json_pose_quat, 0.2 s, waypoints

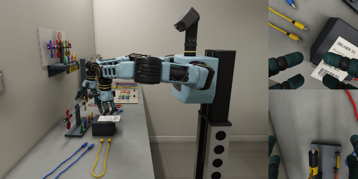R 659 -149 118, 21 0 -98, -97 10 -21, 112, tips 19 -66 131, 19 65 131, -19 65 131, -19 -65 132. L 496 130 120, 1 0 -100, 49 -87 1, 24, tips 19 20 109, 19 -20 109, -19 -20 109, -19 21 109. Base. Camera 362 1010 470, -1 -97 -24, -100 1 0
{"right": {"position": [0.659, -0.149, 0.118], "rotation": [0.078, -0.668, 0.737, -0.071], "gripper": 0.112, "thumb": [0.019, -0.066, 0.131], "index": [0.019, 0.065, 0.131], "middle": [-0.019, 0.065, 0.131], "ring": [-0.019, -0.065, 0.132]}, "left": {"position": [0.496, 0.130, 0.120], "rotation": [0.003, 0.967, 0.253, 0.002], "gripper": 0.024, "thumb": [0.019, 0.020, 0.109], "index": [0.019, -0.020, 0.109], "middle": [-0.019, -0.020, 0.109], "ring": [-0.019, 0.021, 0.109]}, "base": [0.000, 0.000, 0.000]}

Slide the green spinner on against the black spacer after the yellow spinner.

{"right": {"position": [0.659, -0.149, 0.130], "gripper": 0.091, "thumb": [0.019, -0.054, 0.131], "index": [0.019, 0.053, 0.131], "middle": [-0.019, 0.053, 0.131], "ring": [-0.019, -0.054, 0.131]}, "left": {"position": [0.497, 0.122, 0.116], "middle": [-0.019, -0.021, 0.109]}}
